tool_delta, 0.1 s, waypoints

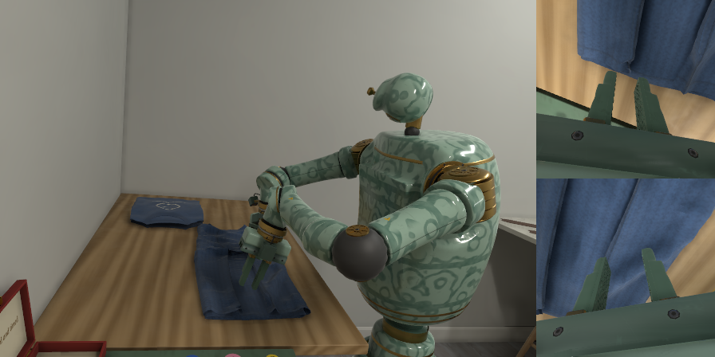R 39 435 1116, 0 100 1, 66 -1 75, 36. L 3 433 917, -29 96 -6, 94 29 18, 22. Base. Camera 1319, 2 19 98, 99 -11 0

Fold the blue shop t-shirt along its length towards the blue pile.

R500500500500500500500 L508499501502500500500 B499507500
